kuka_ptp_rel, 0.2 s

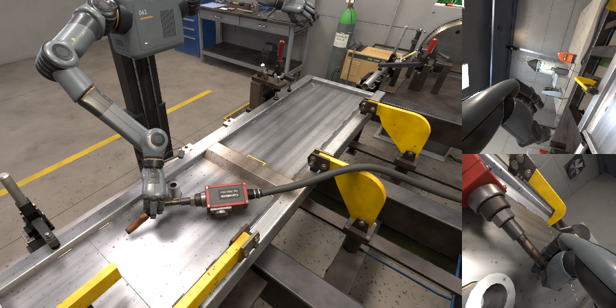R joints 52 69 -96 87 23 -56 107, 595 -457 119, -2 -24 -97, 79 -60 13, 0, tips 12 47 120, 24 48 122, 6 58 125, -14 43 57. L joints 58 123 -59 120 -139 39 -137, 547 498 496, 40 61 -68, -90 14 -41, 38, tips 17 -20 124, 26 -74 125, 6 -74 124, -15 -75 121. Torso joints 929. Camera 1118 -731 787, -49 60 -63, 77 64 1

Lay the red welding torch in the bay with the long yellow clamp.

R: PTP_REL {A1 0.10, A2 -1.78, A3 -0.21, A4 -0.85, A5 -1.80, A6 -2.25, A7 0.93}
L: PTP_REL {A1 -0.10, A2 0.19, A3 -0.13, A4 -0.11, A5 -0.02, A6 -0.22, A7 0.09}
L: GRIP(38.4)
